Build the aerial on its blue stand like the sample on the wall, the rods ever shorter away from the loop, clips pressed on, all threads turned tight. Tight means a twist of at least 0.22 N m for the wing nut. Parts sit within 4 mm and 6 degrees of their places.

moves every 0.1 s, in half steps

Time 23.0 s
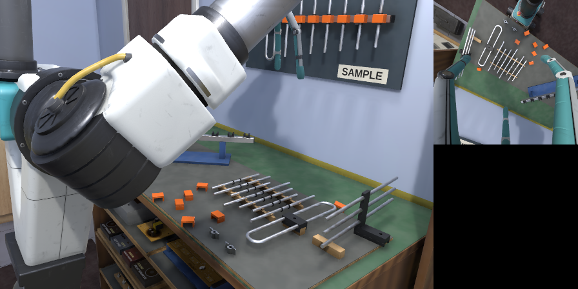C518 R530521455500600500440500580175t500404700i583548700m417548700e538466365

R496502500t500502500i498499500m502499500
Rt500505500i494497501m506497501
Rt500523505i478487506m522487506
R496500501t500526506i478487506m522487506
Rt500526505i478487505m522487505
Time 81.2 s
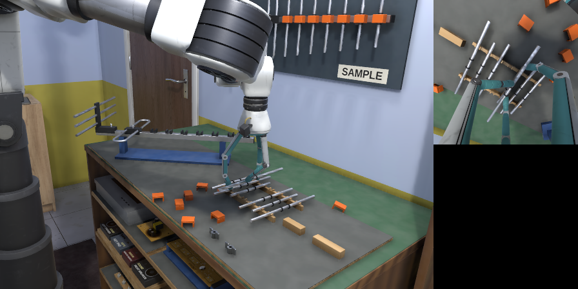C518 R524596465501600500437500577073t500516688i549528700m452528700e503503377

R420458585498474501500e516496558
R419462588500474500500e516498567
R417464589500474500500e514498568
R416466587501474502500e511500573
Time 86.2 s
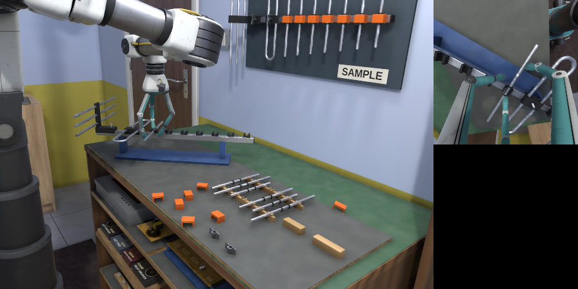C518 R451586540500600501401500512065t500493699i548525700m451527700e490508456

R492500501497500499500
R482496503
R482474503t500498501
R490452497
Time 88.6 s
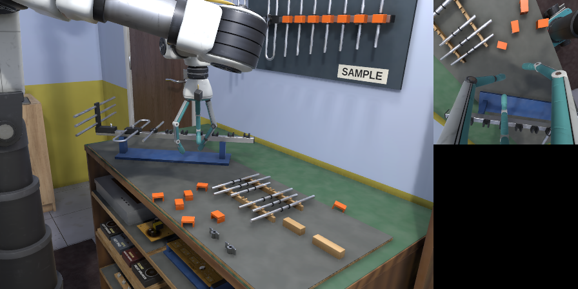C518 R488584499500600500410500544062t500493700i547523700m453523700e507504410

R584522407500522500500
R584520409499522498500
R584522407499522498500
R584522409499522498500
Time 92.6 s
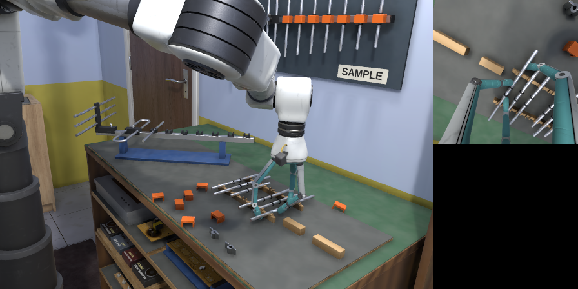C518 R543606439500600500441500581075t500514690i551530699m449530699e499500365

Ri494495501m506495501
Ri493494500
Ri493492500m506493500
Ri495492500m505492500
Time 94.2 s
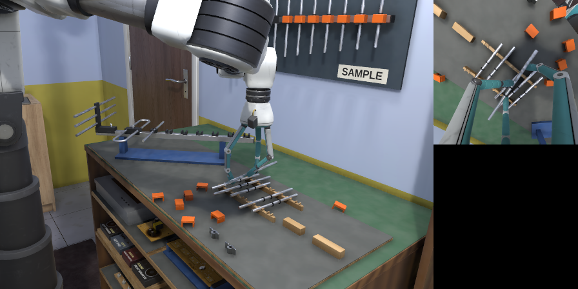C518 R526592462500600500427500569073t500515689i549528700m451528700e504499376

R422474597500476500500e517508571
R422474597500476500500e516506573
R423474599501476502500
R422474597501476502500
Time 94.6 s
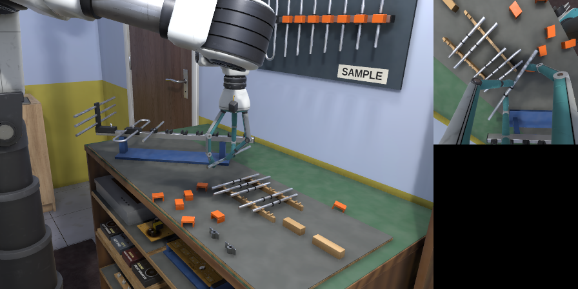C518 R511586482500600500417500555073t500515689i549528700m451528700e507501389

R422474597500476500500
R422474597500476500500
R423476599500478500500
R423480599500478500500e496498598
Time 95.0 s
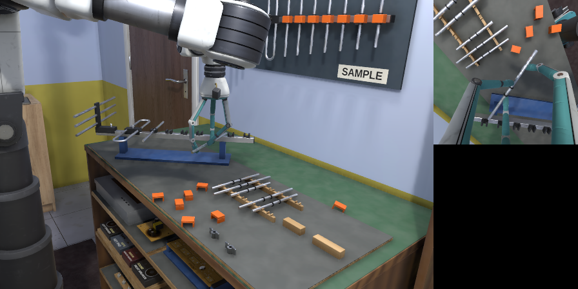C518 R498582499500600500410500543073t500515689i549528700m451528700e507502407

R423482599502476499500e491496602
R420484598502476499500e486496600
R420488598502476499500
R421490600500476500500
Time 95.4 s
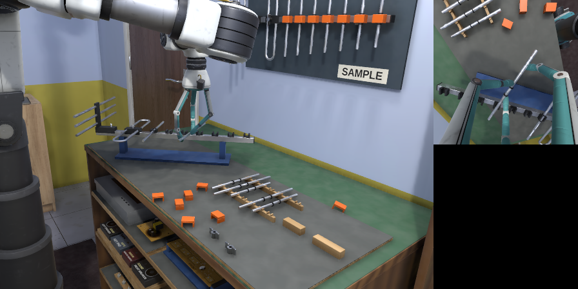C518 R484579517500600500404500529072t500515689i548528700m451528700e505502426

R423492599500476500500
R424496597502476499500
R429500588502478499500
R445508567502484499500
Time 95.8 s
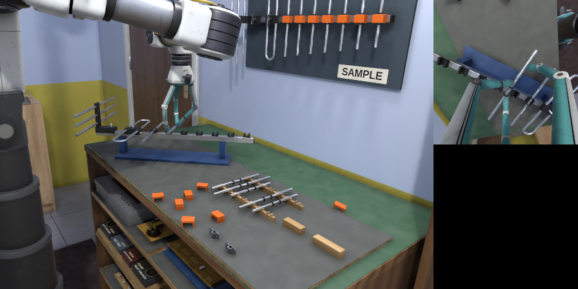C518 R472578534500600500401500515072t500515689i548528700m451528700e498502445

R464514544502490499500
R480514521
R492508507
hold
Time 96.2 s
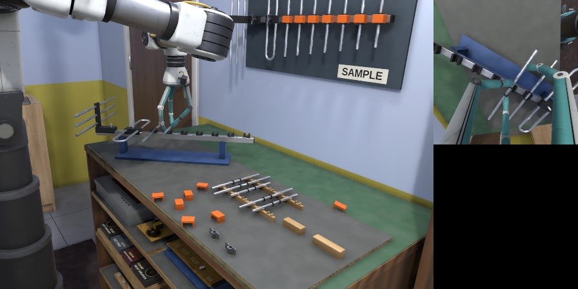C518 R469580538500600500401500512072t500515689i548528700m451528700e495504450

hold
hold
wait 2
R488508503
R480516504
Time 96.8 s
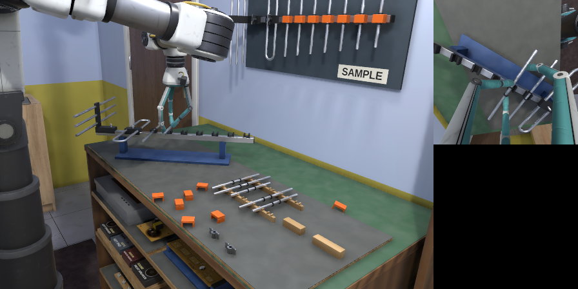C518 R468581538500600501401500512072t500515689i548528700m451528700e495504450

R475524503498498501500
R479526502
R487524501
R494522500
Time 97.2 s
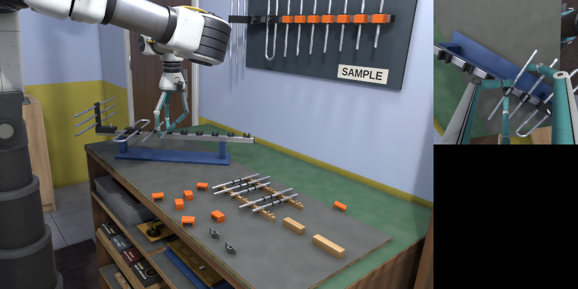C518 R465585539500600500401500511072t500515689i548528700m451528700e493506452

R498514501
hold
hold
hold
hold
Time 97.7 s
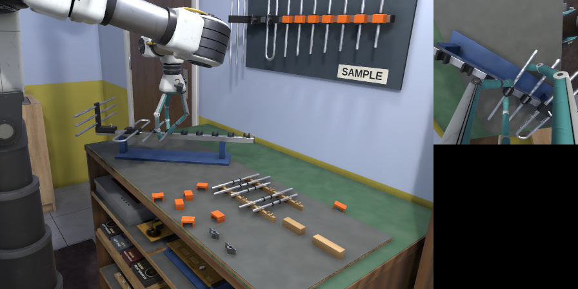C518 R465586539500600500401500511072t500515689i548528700m451528700e493507452

Rt500491505i500499499m500500499
hold
Rt500491504m499501498
Rt500491504m499500499
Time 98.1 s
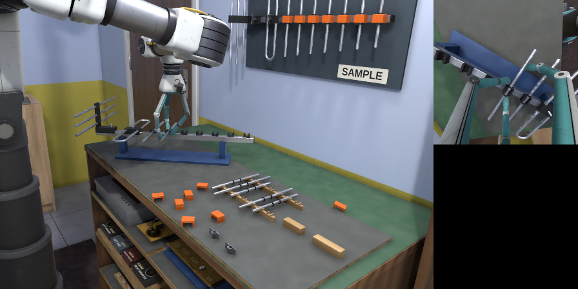C518 R465586539500600500401500511066t500506694i549528699m451529699e493507452

Rt500490504
Rt500491504m500498501
Rt500494503m501497502
Rm502496502
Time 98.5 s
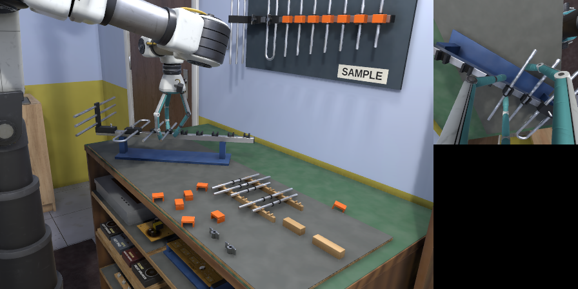C518 R465586539500600500401500511066t500495699i549528699m451528699e493507452

Ri500500501
Rm503497501
Rm502498500
Ri499499501m501499499
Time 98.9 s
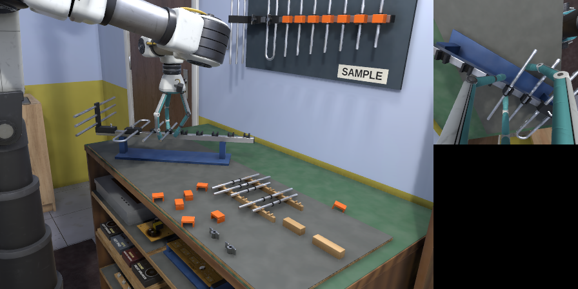C518 R465586539500600500401500511066t500494700i549529700m452527701e493507452

Ri498498500m498502498
R497502499
R487500501i498498499m498502498e500496504
R479496502e498492507
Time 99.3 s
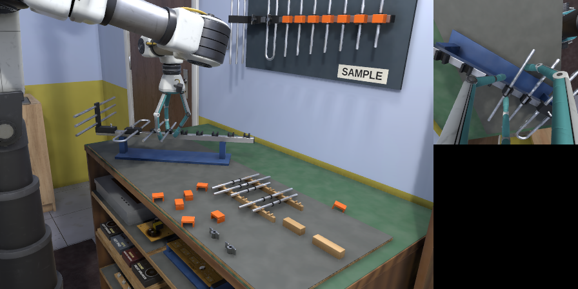C518 R464586539500600500401500511066t500494700i547527700m450529698e493507452

R479474502i501500499m500499500e501484508
R488456498500502500500i502501500m501499501e508472503
R496460495e509478496
R499480496500502500500m501499501
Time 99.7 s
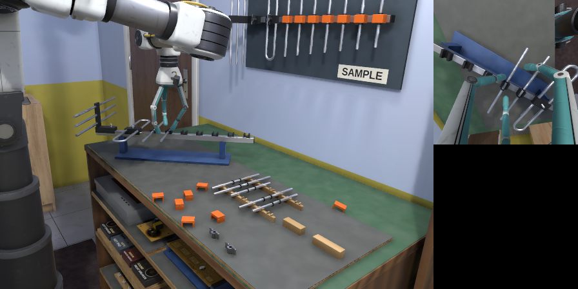C518 R463580538500600500401500512066t500494700i548527699m451528699e494503452

hold
hold
R511496485500506500500
R524492469500510500500
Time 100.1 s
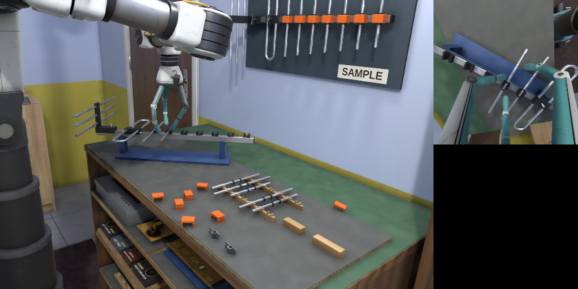C518 R464579537500600500401500514066t500494700i549527699m451528699e494503451

R531490460500514500500
R531492460500514500500
R543500446500520500500
R561508426500526500500
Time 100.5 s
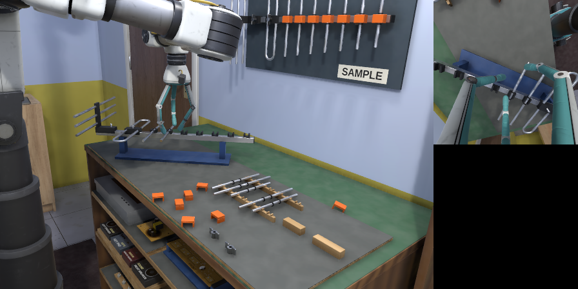C518 R470578530500600500403500522066t500494700i549527699m451528699e499503443

R574518411500530500500
R577526407500532500500
R577532407498532501500e525504400
R576534410497534499500e519502402
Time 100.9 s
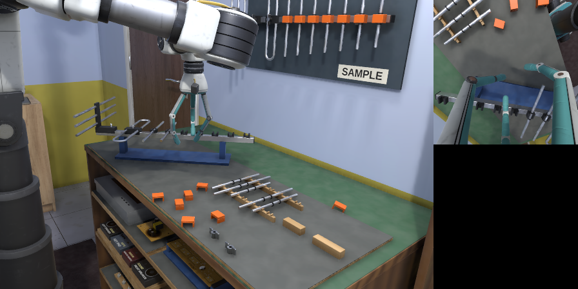C518 R486582512500600501410499543066t500494700i549527699m451528699e505505424

R576534410497532499500e514502400
R576536410499532498500e509504402
R576534410500532500500e504502402
R576534410500532500500e501500405
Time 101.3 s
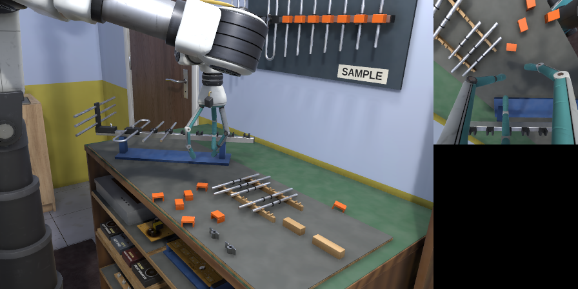C518 R498588498500600500419500558066t500494700i549527699m451528699e507505407

R576534410500532500500e498496408
R576536410499532498500
R573534411499532498500
R567534418500530500500
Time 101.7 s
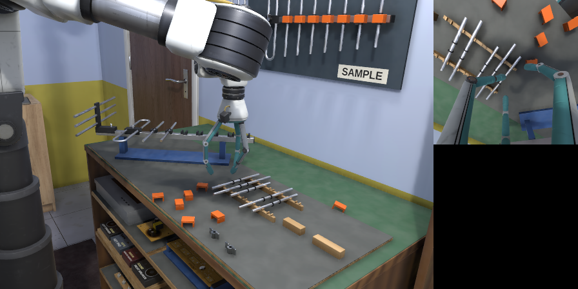C518 R514595479500600500434500575066t500494700i549527699m451528699e506505391

R550530437500522500500
R533526459500514500500
R516516481499508498500
hold
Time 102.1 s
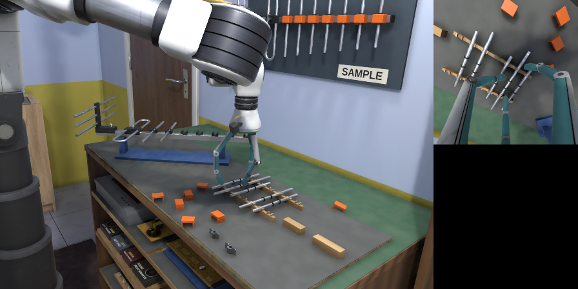C518 R520599472500600500441500581066t500494700i549527699m451528699e504505384

hold
R497502499
hold
Rt500510497i508505500m492505500
hold
Rt500510496i507505500m493504500
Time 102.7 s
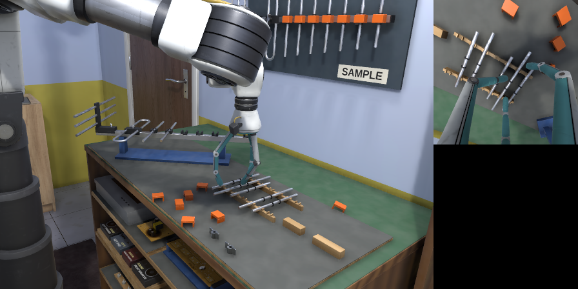C518 R520599472500600500441500581068t500500698i553530700m447530700e504505384

Rt500505497i504502500m497502500
Rm498501500
Rt500502498i501501500
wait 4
R496516500
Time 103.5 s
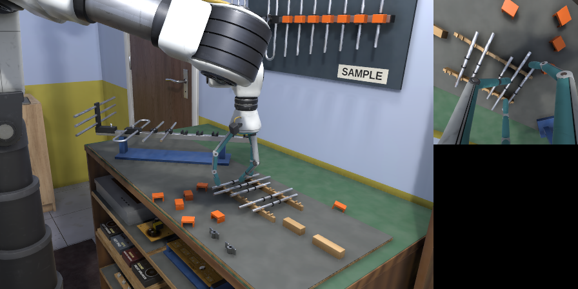C518 R520599472500600500441500581082t500508693i558534700m442533700e504505384

R494532500
R494540500
R496534501
R496522500500500500500
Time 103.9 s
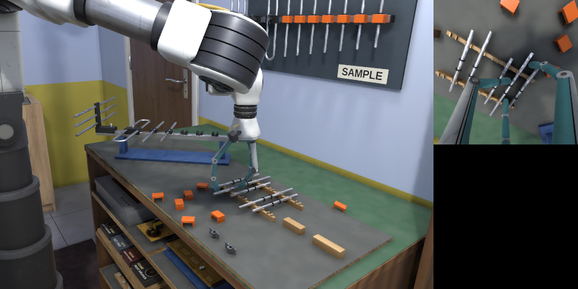C518 R520604472500600500441500581082t500508693i558534700m442533700e504508385

hold
hold
R498500501
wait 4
R499500503
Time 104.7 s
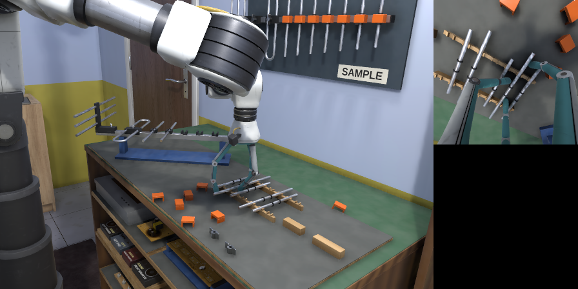C518 R520606472500600500441500581082t500508693i558534700m442533700e504509385

hold
hold
hold
Rt500509495i492495500m508495500
hold
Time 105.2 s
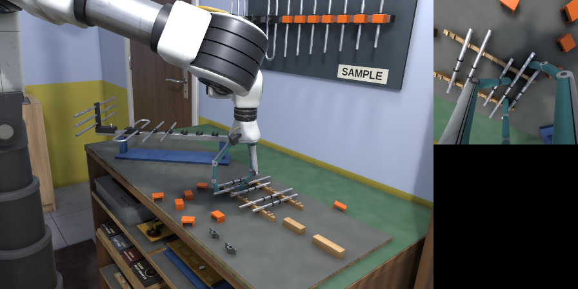C518 R520606472500600500441500581081t500510692i556533700m443532700e504509385

Rt500509495m507496500
R496500500t500509495i495497500m506497500
Ri494495500m508495500
Ri493494500m508494500
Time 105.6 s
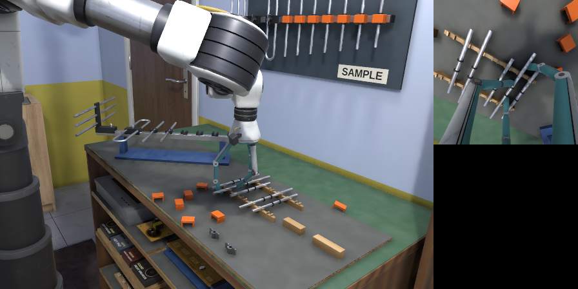C518 R520606472500600500441500581076t500517688i550530700m451530700e504508385

Ri493492500m507492500
Ri494492500m505491500
Ri495491500m504490500
hold
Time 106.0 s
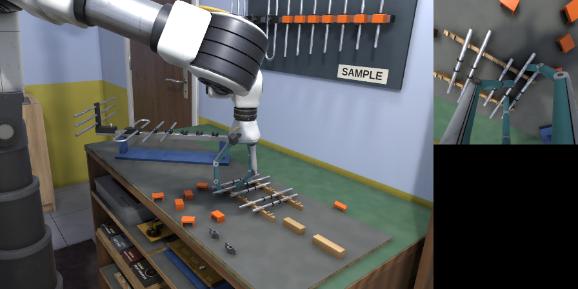C518 R520606472500600500441500581073t500516688i548529700m452529700e504509385

hold
hold
R498478501
R494454507500498500500
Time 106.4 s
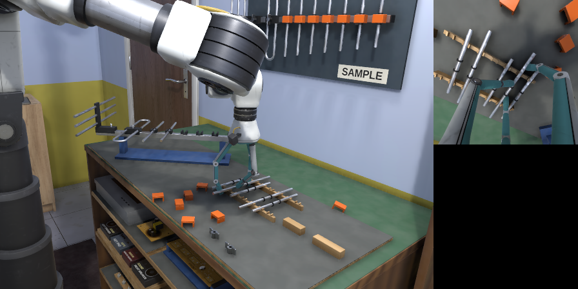C518 R520605472500600500441500581072t500516688i548529700m452528700e504508385

R480434531500488500500
R461432560500478500500e514476542
R449436584500470500500
R445442595498466501500
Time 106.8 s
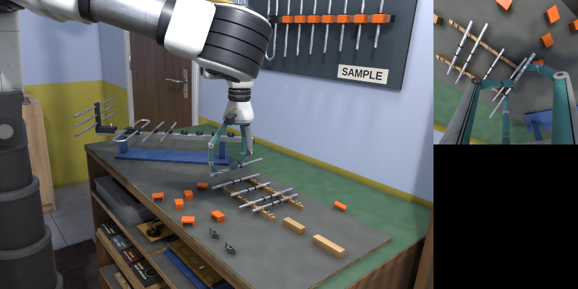C518 R516595479500600500434500576072t500516688i548529700m452528700e506504391

R439448597498464501500
R440448599500464500500
R438452600500464500500
R438458600500464500500e500484592
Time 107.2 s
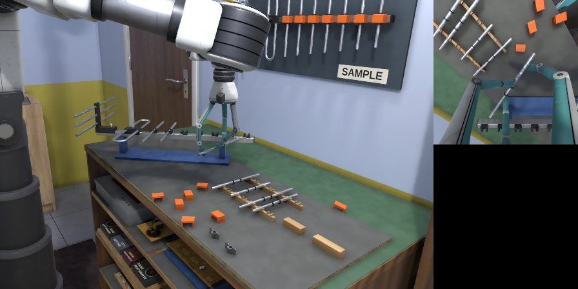C518 R505584498500600500418500557072t500516688i548529700m452528700e507503407

R437468602500464500500e494486599
R436476605500462500500e488486601
R435482607502462499500
R434488605502460499500
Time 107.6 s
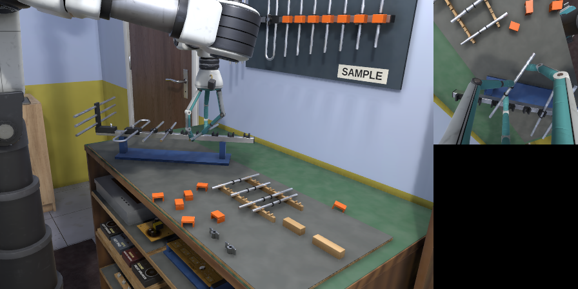C518 R494579517499600500407500536072t500516688i548529700m452528700e505501427

R437494602502462499500
R440502594502466499500
R454510574502474499500
R470516548502482499500
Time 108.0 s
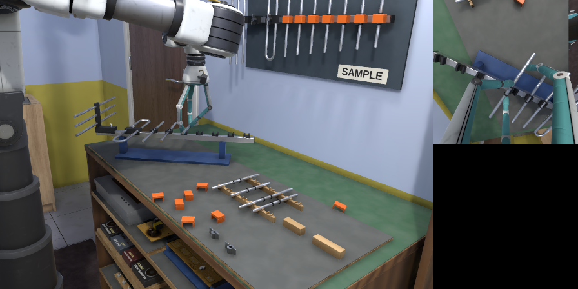C518 R484578534500600500401500516072t500516688i548529700m452528700e499501444

R485512521
hold
R496502501
R497502499500500500500
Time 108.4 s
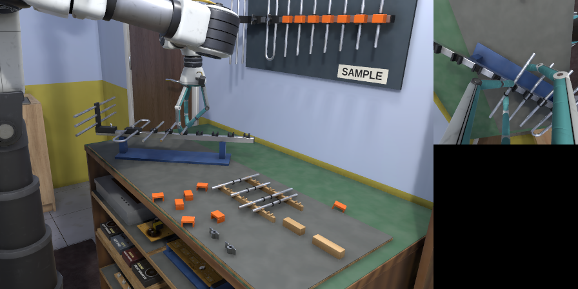C518 R482580537500600500401500512072t500516688i548529700m452528700e498502446

hold
hold
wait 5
R486510501
R477518502
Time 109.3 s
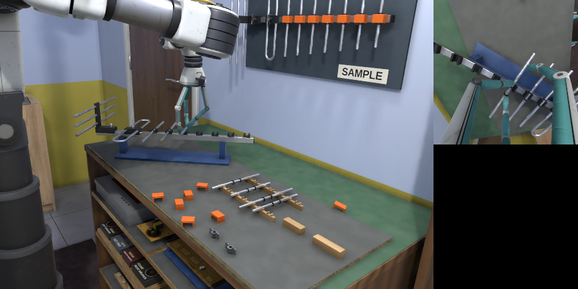C518 R482580537500600500401500512072t500516688i548529700m452528700e498502446

R475524503
R482524503500498500500
R490524502
R494522500
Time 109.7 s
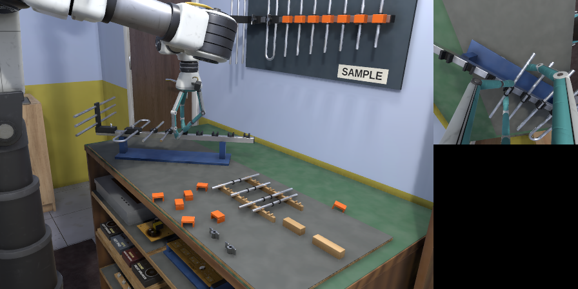C518 R479584537499600500401499511072t500516688i548529700m452528700e496505447

hold
hold
R498502501
hold
hold
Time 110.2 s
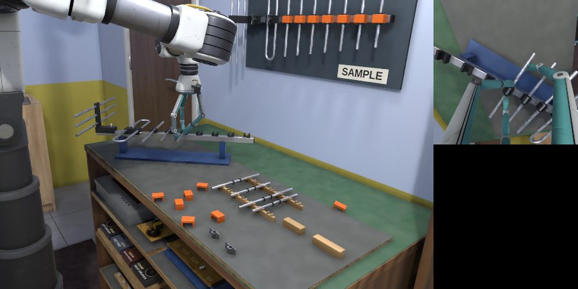C518 R479586537499600500401499511072t500516688i548529700m452528700e496505447

Rt500491505i500499499m499500499
Ri501498499m498500499
Rt500491504m497500498
Rt500491504i501498499
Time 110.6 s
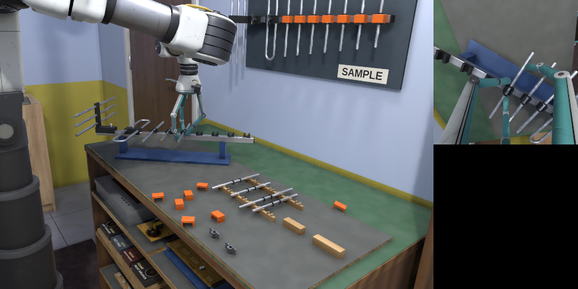C518 R478586537499600500401499511067t500507693i549528699m451529699e496505447

Rt500491504m498499500
Rt500490504i500499500m500498501
Rt500492503i500500501m502496502
Ri498500502m502496502
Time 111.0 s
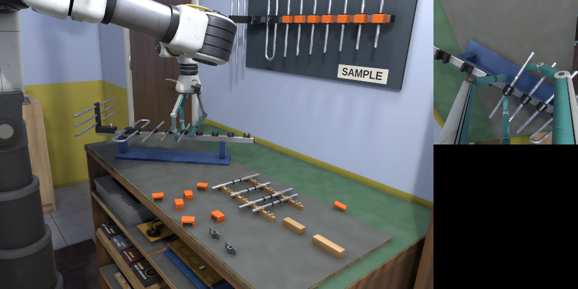C518 R479586537499600500401499511066t500495698i549527699m450529699e496505447

Rt500497502i497500502m503496502
Rm503497501
Rm504498499
hold
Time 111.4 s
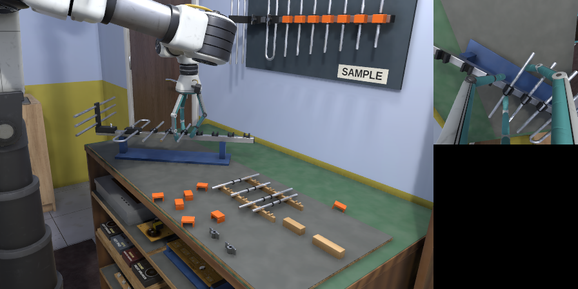C518 R478586537499600500401499511066t500492700i547529701m452527701e496505447

hold
R487500501
R479496502499500498500
R477474502i502500499m498501500
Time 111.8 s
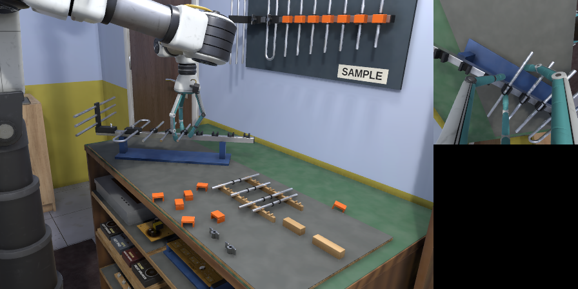C518 R477586537500600500401500511063t500492700i546528701m454526700e496505448

R488452496499502498500e509468501
R514452469500510500500t500501500i502500499
R522472463
R515492473
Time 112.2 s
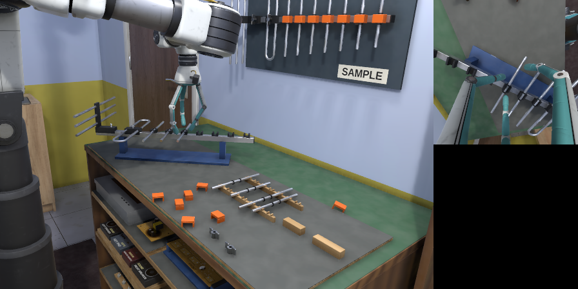C518 R479578533500600500401500515066t500493700i548528700m452528700e499501444

hold
hold
R508502486500504500500
R520502469500510500500
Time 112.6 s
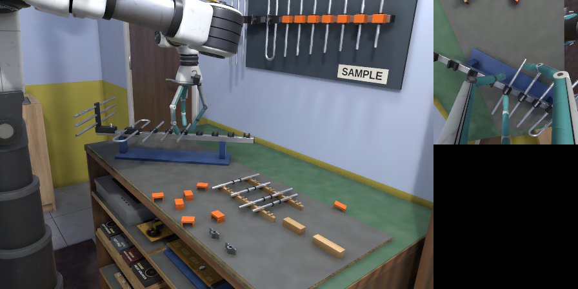C518 R480578532500600500401500517066t500493700i548528700m452528700e499501443

R533504448500516500500
R540504437500518500500
R536504443500516500500
R530506452500514500500
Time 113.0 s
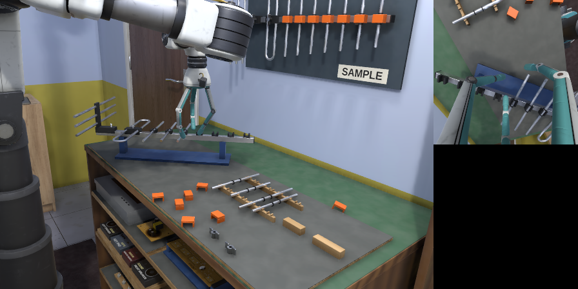C518 R486579522500600500403500526066t500493700i548528700m452528700e503502432

R537512442500518500500
R553520421497522499500
R565526403497526499500
R569528398500528500500e515498395
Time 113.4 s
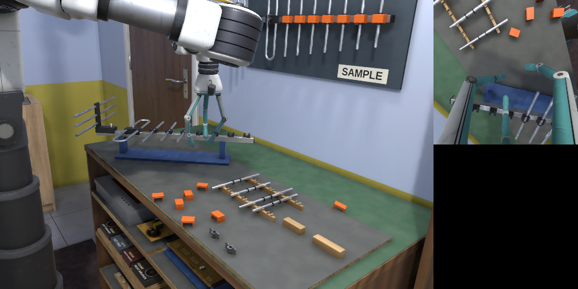C518 R497582507500600500408500540066t500493700i548528700m452528700e506503419

R569528398500530500500
R567528398500530500500
R567530396500528500500
R567528398500528500500
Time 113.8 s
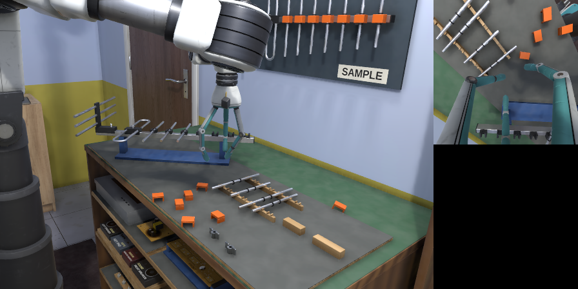C518 R510587489500600501417500555066t500493700i548528700m452528700e507503400

R569528398499528498500
R569528398497530499500
R569528398497530499500e487486417
R567528398500530500500
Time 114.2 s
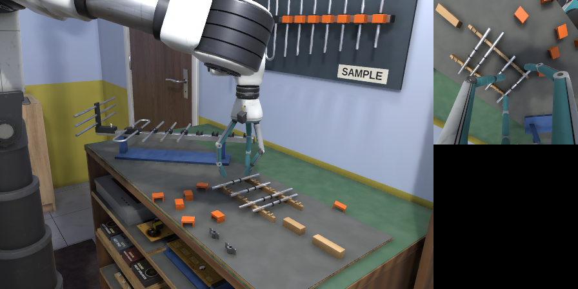C518 R523592470500600500428500570066t500493700i548528700m452528700e505502384

R566528401500528500500
R560528407500526500500
R547526428499520498500
R529524454499512498500
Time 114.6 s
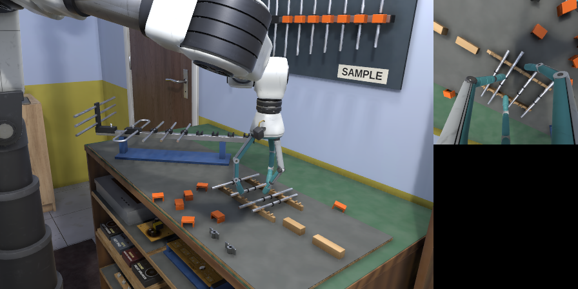C518 R533597455500600500440500580066t500493700i548528700m452528700e502500372

R515516477499506498500
hold
hold
hold
Rt500510496i509505499m491505499
